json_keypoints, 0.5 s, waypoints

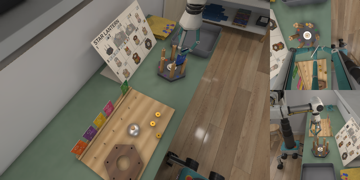R 411 -467 198, -1 2 -100, -78 62 2, 0, tips 0 -6 198, 4 3 199, -4 3 199. Base. Camera 312 67 706, 33 -41 -85, -86 -51 -8
{"arm": {"points": [411.5, -469.4, 318.1, 418.4, -473.2, 197.9, 402.7, -460.8, 198.3], "thumb": [0.0, -5.8, 198.1], "index": [3.5, 3.1, 198.9], "middle": [-3.6, 3.1, 198.7]}, "base": [0.0, 0.0, 0.000]}

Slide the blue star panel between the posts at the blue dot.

{"arm": {"points": [413.7, -467.5, 237.8, 436.1, -486.6, 117.2, 386.6, -447.3, 118.4], "thumb": [0.0, 19.3, 186.9], "index": [-28.3, -16.1, 180.2], "middle": [27.6, -16.2, 180.1]}, "base": [0.1, -0.2, 0.000]}
